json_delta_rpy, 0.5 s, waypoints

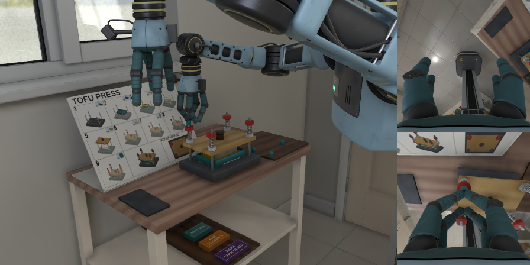R 477 -325 180, 1 0 -100, -61 -80 -1, 0, tips 18 -6 131, 19 8 131, -19 8 131, -19 -6 132. L 495 87 347, 0 0 -100, 0 -100 0, 112, tips 19 66 131, 19 -66 131, -19 -66 131, -19 66 131. Base. Camera 335 778 489, 11 -95 -31, -99 -10 -3

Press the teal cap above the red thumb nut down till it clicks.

{"right": {"position": {"x": -1.1, "y": 0.8, "z": -17.2}, "rotation": {"roll": 0.0, "pitch": 0.2, "yaw": 0.0}, "thumb": {"thumb_x": 0.3, "thumb_y": 5.0, "thumb_z": -1.9}, "index": {"index_x": 0.0, "index_y": -9.1, "index_z": -3.8}, "middle": {"middle_x": 0.0, "middle_y": -8.7, "middle_z": -4.4}, "ring": {"ring_x": 0.0, "ring_y": 11.2, "ring_z": -4.6}}, "left": {"position": {"x": -0.4, "y": 1.2, "z": 0.0}}}
